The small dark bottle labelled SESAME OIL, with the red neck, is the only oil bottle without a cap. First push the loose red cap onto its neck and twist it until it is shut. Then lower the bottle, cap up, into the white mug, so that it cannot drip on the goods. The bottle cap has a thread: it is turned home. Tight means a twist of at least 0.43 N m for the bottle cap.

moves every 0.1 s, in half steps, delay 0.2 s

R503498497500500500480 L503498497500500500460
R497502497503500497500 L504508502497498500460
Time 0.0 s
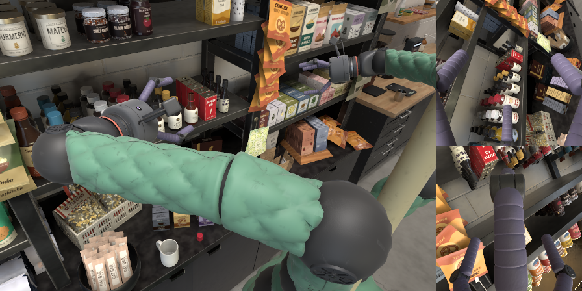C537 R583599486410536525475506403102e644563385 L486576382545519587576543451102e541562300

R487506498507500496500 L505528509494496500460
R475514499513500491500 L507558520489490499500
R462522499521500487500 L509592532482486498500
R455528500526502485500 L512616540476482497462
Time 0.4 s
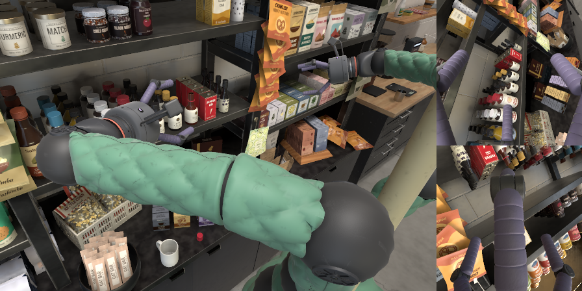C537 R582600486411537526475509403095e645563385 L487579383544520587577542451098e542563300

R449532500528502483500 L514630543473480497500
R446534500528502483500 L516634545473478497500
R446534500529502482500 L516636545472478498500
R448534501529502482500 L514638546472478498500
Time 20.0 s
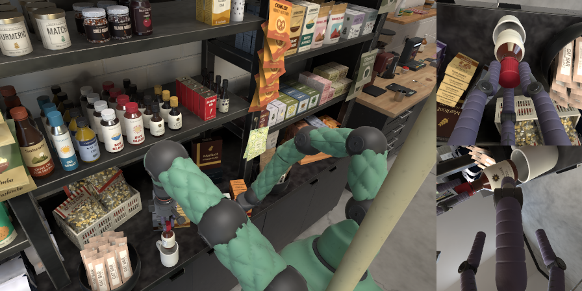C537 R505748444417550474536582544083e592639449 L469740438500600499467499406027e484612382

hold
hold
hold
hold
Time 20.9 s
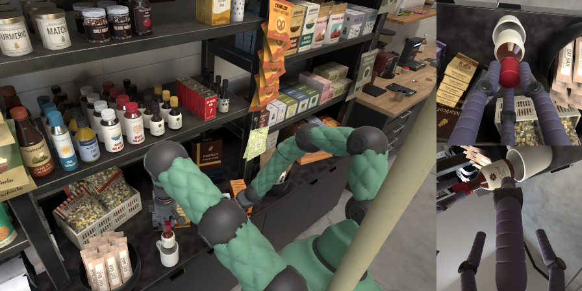C537 R506748445419552473537581546083e592637450 L469740438500600499467499406027e484612382

L501510499
L500528497
L500556497
L499574499
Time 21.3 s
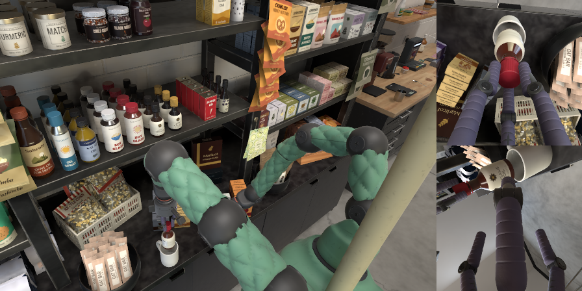C537 R506748445419552473537581546083e592637450 L469740438500600500467499406027e484612382

L501586499
L501588499
L501578499
L500566497
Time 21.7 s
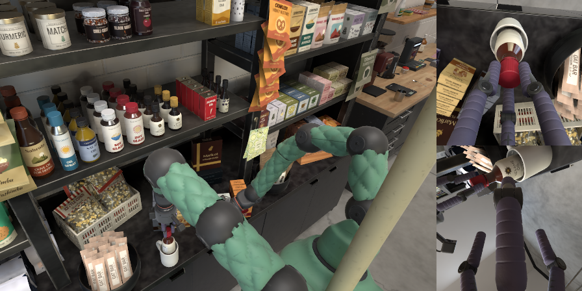C537 R506748445419552473537581546083e592637450 L469752437500600499467499406027e482621385

L500548497
L503532497501500501527
L501516499
hold
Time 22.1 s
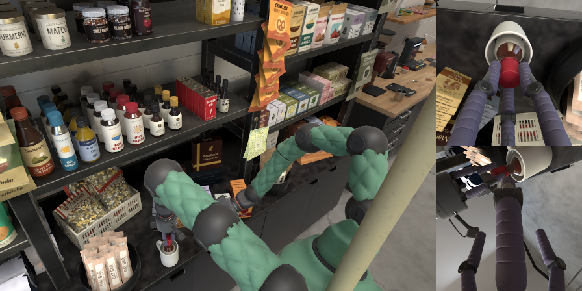C537 R506748445419552473537581546083e592637450 L469764437500600499467499406027e480631388

hold
hold
L503498497
hold
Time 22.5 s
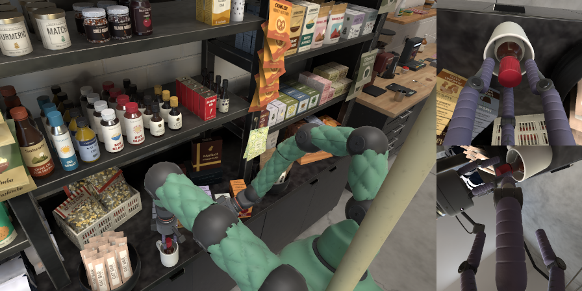C537 R506748445419552473537581546083e592637450 L469767438499600500467500406053e480633388

hold
L503480497
L501460499
L502428496503500500500
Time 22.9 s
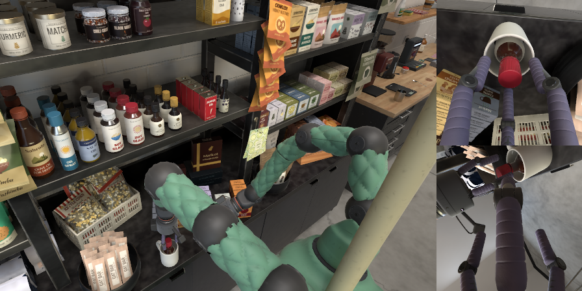C537 R506748445419552473537581546083e592637450 L469767437499600500467500406054e480633388

L502404490506500500500
L503388479514500501500
L503384465525500501500
L504394459531500502500
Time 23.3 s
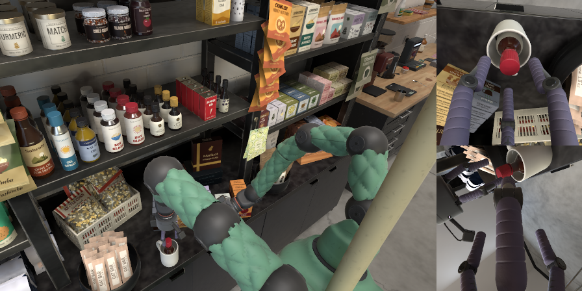C537 R506748445419552473537581546083e592637450 L469758437499600501467501406054e481625386

L505408458531500502500
R500498497 L505430466523500501500
L504450475516500499500
L504472486510500499500
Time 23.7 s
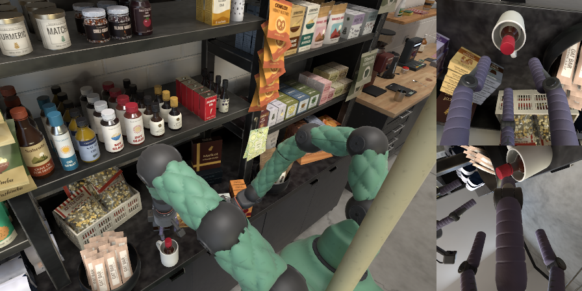C537 R506748445419552473537581546083e592637450 L469740432498599516467515407054e481607373

L503486495
hold
hold
hold
